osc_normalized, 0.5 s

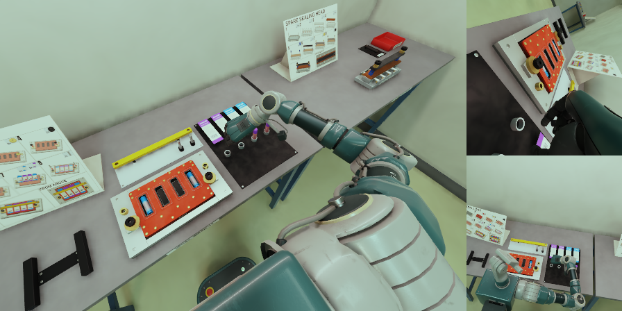R 505 -265 970, 42 4 -90, -10 100 0, 18, tips 15 23 124, 15 70 126, 6 43 74, -10 40 66, -21 39 59. Base. Head -30 56. Camera 114 -41 1540, 48 -27 -83, -50 -87 0

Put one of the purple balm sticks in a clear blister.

[0.040, -0.624, 0.053, 0.054, -0.553, -0.011, 0.62, 0.000, 0.000, 0.000, 0.000, 0.000, 0.000, 0.000, 0.000, 0.000, 0.000, 0.000, 0.000, 0.000, 0.000, 0.000, 0.000, 0.000, 0.000, 0.000, 0.000]
